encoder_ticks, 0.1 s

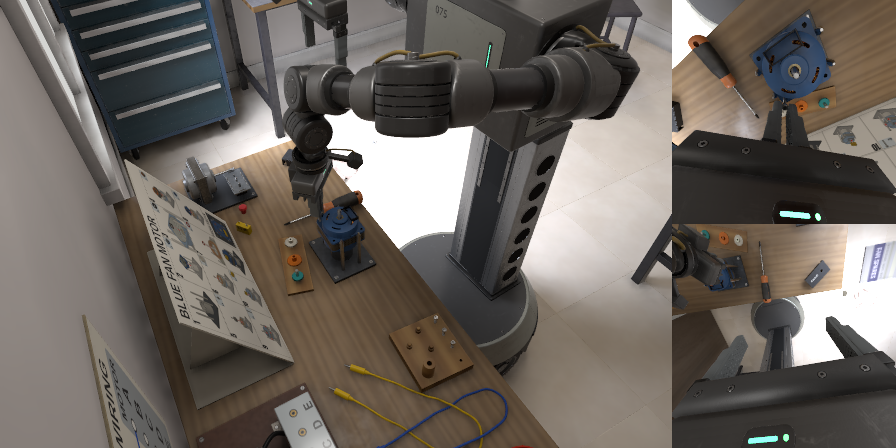R joints 155 21 -120 129 -48 45 -161, 356 -150 375, 0 0 -100, 0 -100 0, 110. L joints 106 -1 -112 94 -66 15 136, 490 8 134, 0 0 -100, 76 65 0, 8. Torso joints 701. Base. Camera 819 681 895, -33 -59 -74, -85 53 -5
3811,2292,686,3520,1500,2555,216,110,3258,2038,768,3120,1296,2218,3593,8,701,0,0,2048

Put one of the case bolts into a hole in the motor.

3811,2292,686,3520,1500,2555,215,110,3250,2037,765,3118,1298,2210,3591,7,701,0,0,2048
